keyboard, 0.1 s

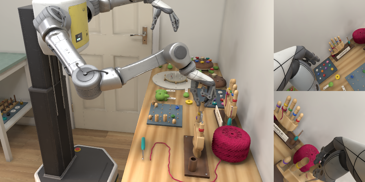R 259 491 922, 3 99 -14, 100 -3 3, 10, tips 17 38 134, 26 64 135, 6 64 135, -11 47 60. L 141 292 1377, 0 100 0, -98 0 22, 104, tips 9 10 133, 25 -112 135, 6 -113 135, -11 -113 131. Base. Camera 731, 0 43 90, 100 0 0

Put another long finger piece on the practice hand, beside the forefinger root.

R> f14 x10
